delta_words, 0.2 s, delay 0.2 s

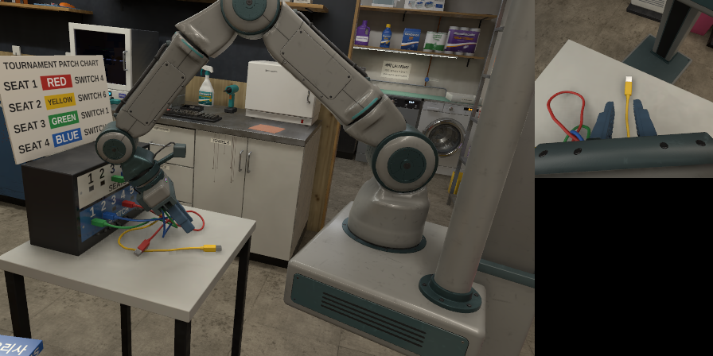R -138 385 760, 58 79 18, 29 1 -96, 27. Base. Camera 453, 3 33 94, 100 -10 0

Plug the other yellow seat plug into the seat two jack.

R right 17 down 19 away 1 cw 7 B500500500
